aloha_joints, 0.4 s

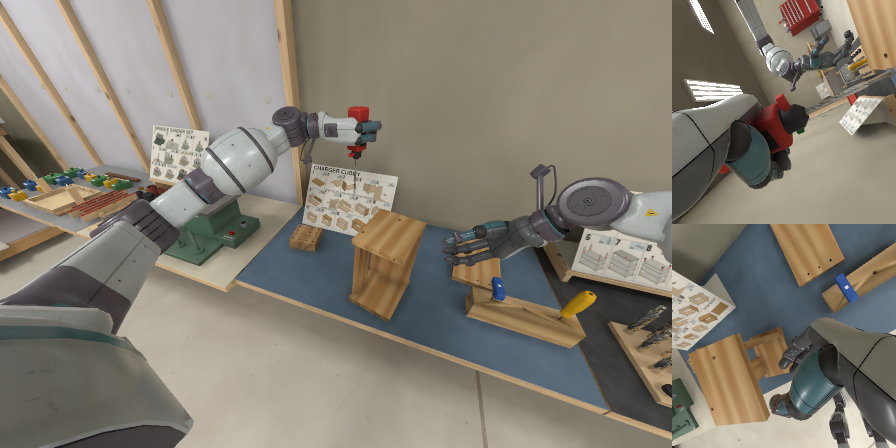R joints 126 40 -109 100 -60 49 -80, 696 30 1074, -36 85 -39, 48 -19 -86, 46, tips 22 25 154, 30 91 155, 5 91 155. L joints 76 60 -34 91 -31 50 32, 822 306 1290, 87 -50 -1, 49 86 -15, 0, tips 13 -57 141, 27 -38 131, 8 -44 97. Torso joints 473. Base. Head 33 36. Camera 194 48 1450, 68 44 -59, 54 -84 0
[1.326, 1.045, -0.587, 1.585, -0.550, 0.870, 0.550, 0.00, 0.013, -0.057, 0.141, 0.027, -0.038, 0.131, 0.008, -0.044, 0.097, 2.194, 0.700, -1.908, 1.753, -1.042, 0.858, -1.393, 0.39, 0.022, 0.025, 0.154, 0.030, 0.091, 0.155, 0.005, 0.091, 0.155, 0.473, 0.000, 0.000, 0.000, 0.571, 0.633]

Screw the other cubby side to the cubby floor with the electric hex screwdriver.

[1.331, 1.048, -0.592, 1.586, -0.553, 0.871, 0.559, 0.00, 0.017, -0.075, 0.133, 0.027, -0.035, 0.128, 0.009, -0.039, 0.093, 2.132, 0.740, -1.894, 1.801, -0.951, 0.752, -1.210, 0.39, 0.021, 0.025, 0.153, 0.030, 0.091, 0.155, 0.005, 0.091, 0.155, 0.473, 0.000, 0.000, 0.000, 0.569, 0.633]
